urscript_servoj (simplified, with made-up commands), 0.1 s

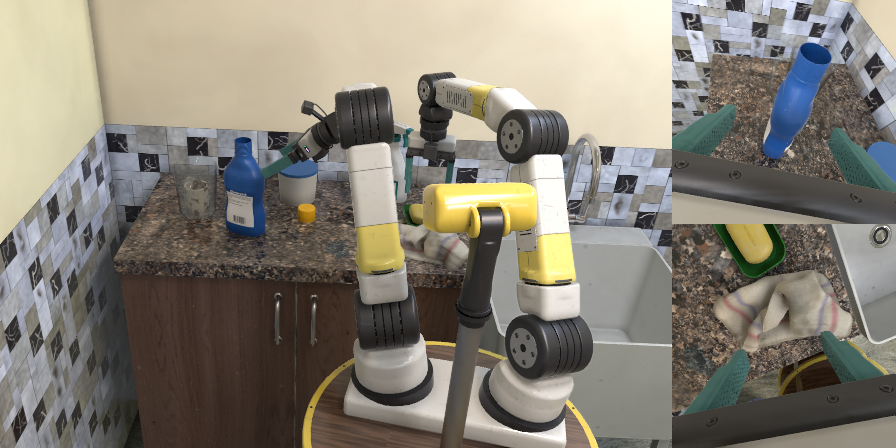R joints -36 31 -1 74 -7 81 37, 554 135 180, -1 -1 -100, 0 -100 1, 85. L joints 15 3 0 110 -70 60 -76, 494 510 230, 11 79 -61, 99 -10 4, 110. Camera -1008 35 947, 85 18 -49, 23 -97 4
right: servoj([-0.6279, 0.5365, -0.0111, 1.2868, -0.1272, 1.4203, 0.6437])
right: rq_move(58)
left: servoj([0.2665, 0.0596, 0.0003, 1.9207, -1.2143, 1.0506, -1.3224])
left: rq_move(0)

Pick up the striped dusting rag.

right: servoj([-0.6222, 0.5831, -0.0119, 1.2703, -0.1281, 1.3827, 0.6410])
left: servoj([0.2694, 0.0703, -0.0047, 1.9554, -1.3005, 0.9936, -1.3293])
